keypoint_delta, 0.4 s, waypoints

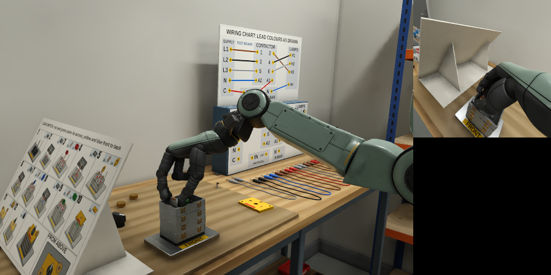R -65 265 707, -26 93 -28, -89 -12 44, 19, tips 20 37 149, 30 75 150, 8 76 150, -13 49 77. Base. Camera 399, 0 19 98, 100 -2 0

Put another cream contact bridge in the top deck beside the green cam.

R500502499496500503504500499t500502499i500500500m500498499r500500500 B500500500
